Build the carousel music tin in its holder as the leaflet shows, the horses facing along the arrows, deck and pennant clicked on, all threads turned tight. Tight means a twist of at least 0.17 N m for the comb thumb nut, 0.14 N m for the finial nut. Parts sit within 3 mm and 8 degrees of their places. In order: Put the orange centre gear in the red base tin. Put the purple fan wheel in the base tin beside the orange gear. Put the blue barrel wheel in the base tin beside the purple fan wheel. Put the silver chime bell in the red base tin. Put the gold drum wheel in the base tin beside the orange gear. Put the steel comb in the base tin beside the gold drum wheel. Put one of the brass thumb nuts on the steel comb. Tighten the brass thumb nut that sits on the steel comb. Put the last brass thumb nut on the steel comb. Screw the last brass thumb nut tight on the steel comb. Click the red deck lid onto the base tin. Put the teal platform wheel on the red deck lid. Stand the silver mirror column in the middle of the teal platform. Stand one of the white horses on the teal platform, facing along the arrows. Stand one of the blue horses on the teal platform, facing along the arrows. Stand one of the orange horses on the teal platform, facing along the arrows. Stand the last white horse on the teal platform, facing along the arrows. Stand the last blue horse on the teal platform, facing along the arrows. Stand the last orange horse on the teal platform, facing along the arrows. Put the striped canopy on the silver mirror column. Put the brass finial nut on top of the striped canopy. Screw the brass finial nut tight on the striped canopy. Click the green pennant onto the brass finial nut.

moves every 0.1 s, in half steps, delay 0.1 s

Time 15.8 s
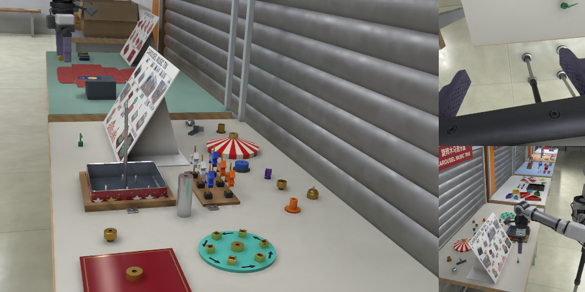C518 R392564642500600500543500410110e302519640

hold
R500494500
R500482500e500482500
R500468500e500466500
R500464500e500460500
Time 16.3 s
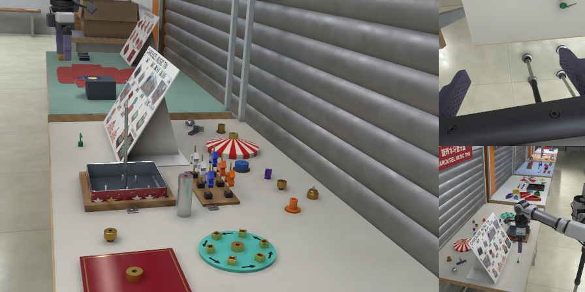C518 R392562642500600500543500410110e302518640

R500476500e500474500
R500490500
hold
hold
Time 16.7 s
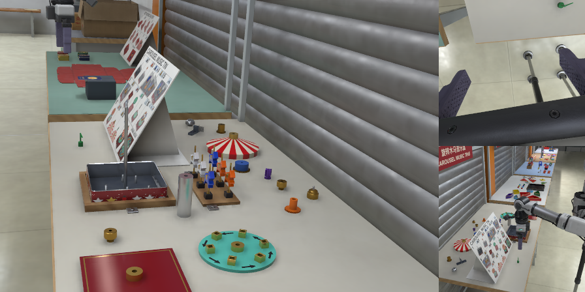C518 R392558642500600500543500410110e302512640

hold
hold
B502496497
B505488491
B508478484
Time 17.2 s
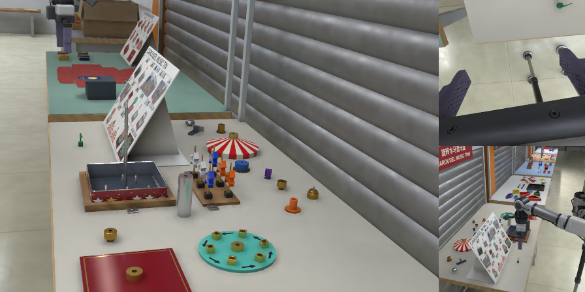C518 R393558642501600500542500409110e302512640

B511470477
B513464473
B514461471
B514461471
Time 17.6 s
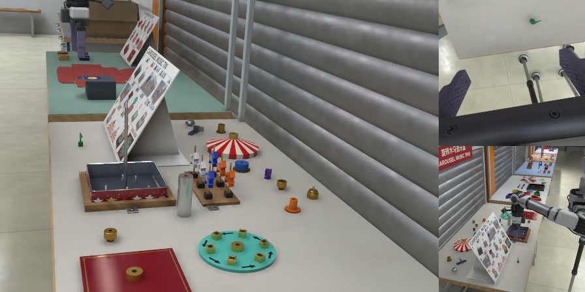C518 R409558624500600500537500407110e317512630

B513463472
B512469476
B509476482
B506486489
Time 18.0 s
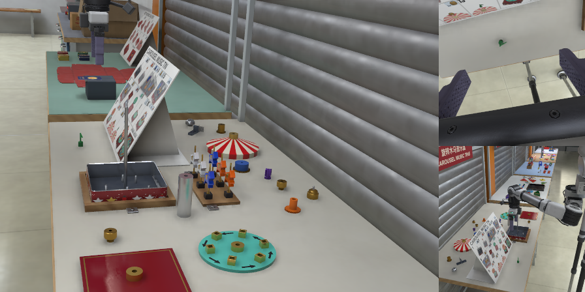C518 R427558603500600500530500404110e335512616

hold
hold
hold
hold
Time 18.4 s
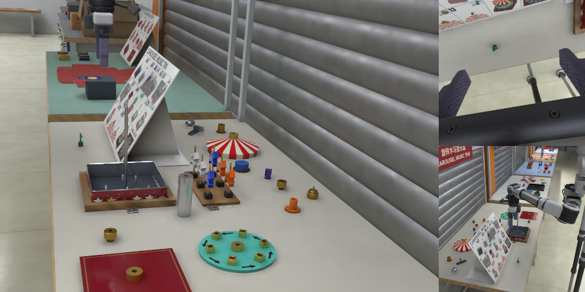C518 R429558600500600500528500404110e340512612

hold
hold
hold
E501500
E514500
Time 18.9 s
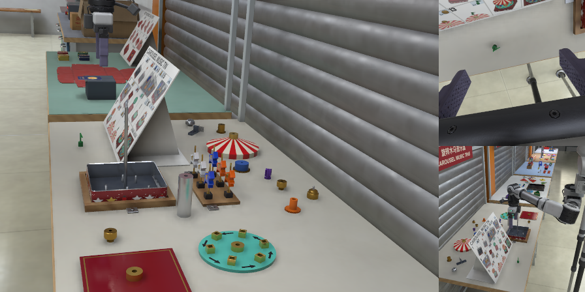C518 R429558600500600500528500404110e340512612

E541501
E571502
E589502
E585502
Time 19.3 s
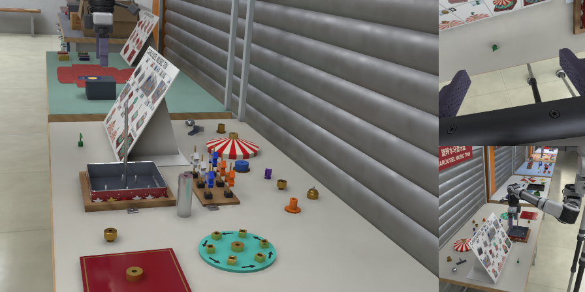C518 R429558600500600500528500404110e340512612

E559502
hold
hold
hold
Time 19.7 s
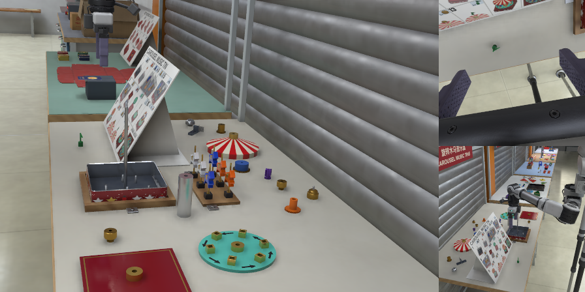C518 R429558600500600500528500404110e340512612

hold
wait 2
R502500486
R505498468499502502500
R509498440
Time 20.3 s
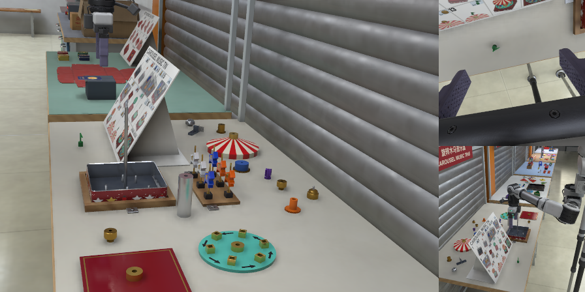C518 R429558599500600500528500404110e340512612

R512498418499502502500
R510498401499502504500
R508498394499502504500
R503498388499502504500
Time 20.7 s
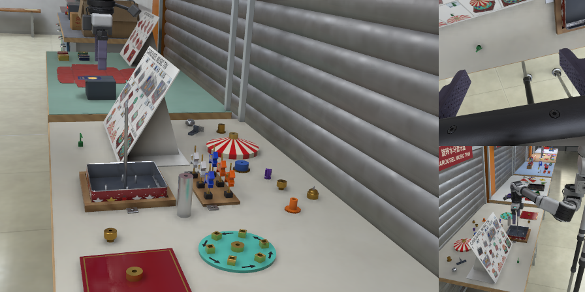C518 R431557585499600500527500404110e346510612

R500498387
R497496389497500503500
R495498390497498503500e564470489
R492498391e565464484
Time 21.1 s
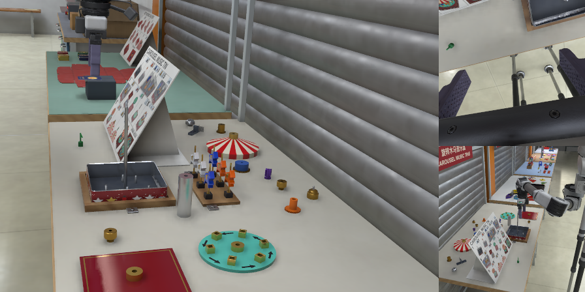C518 R432556559496600499526500404110e361504611

R487498394499498502500
R486496404501498498500
R488496421501498496500
R491496452502498494500e529492492
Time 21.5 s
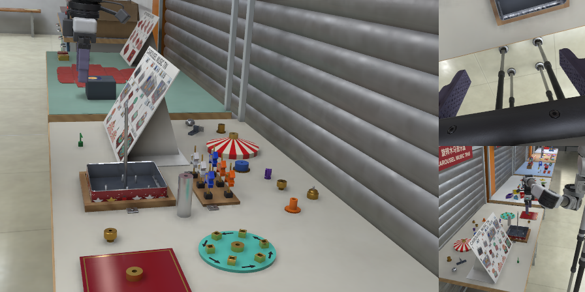C518 R430556541496600500527501404110e371498608

R495496476500500494500e515508500
R498498493499500496500e505514504
hold
hold
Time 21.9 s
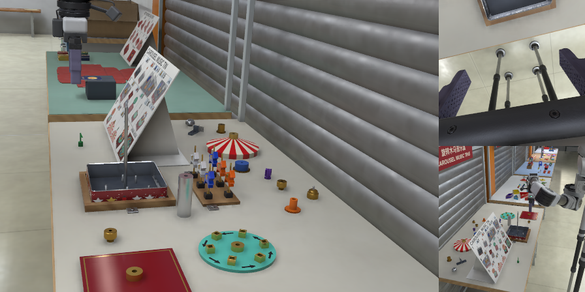C518 R428555534500600500528500404110e375498607

hold
R516500501501500498460
R535502500502500494460
R568506497503500490460
